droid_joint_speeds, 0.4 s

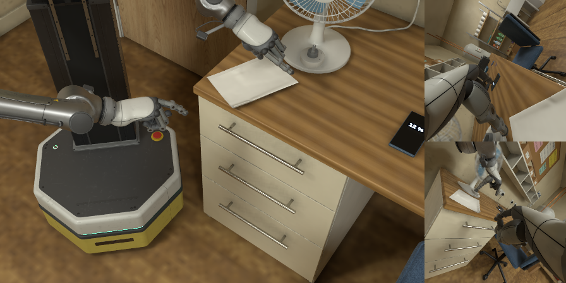R joints 65 14 -99 86 -140 1 -156, 363 229 804, -1 44 -90, -6 90 43, 0, tips 27 85 102, 31 118 131, 5 44 70, -11 41 64. L joints -43 64 -27 131 -37 -81 92, 236 535 865, 0 51 -86, -82 -49 -30, 73, tips 9 10 133, 16 -112 134, 7 -47 80, -11 -44 71. Torso joints 798. Camera 1208 252 1764, -63 8 -77, 13 99 -1

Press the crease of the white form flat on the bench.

[-0.17, -0.52, 0.08, -0.42, -0.09, 0.14, -0.02, 1.00, 0.000, 0.000, 0.000, 0.000, 0.000, 0.000, 0.000, 0.000, 0.000, 0.000, 0.000, 0.000, 0.01, 0.00, -0.01, 0.01, 0.00, -0.01, -0.01, 0.30, 0.000, 0.000, 0.000, 0.000, 0.000, 0.000, 0.000, 0.000, 0.000, 0.000, 0.000, 0.000, 0.000]
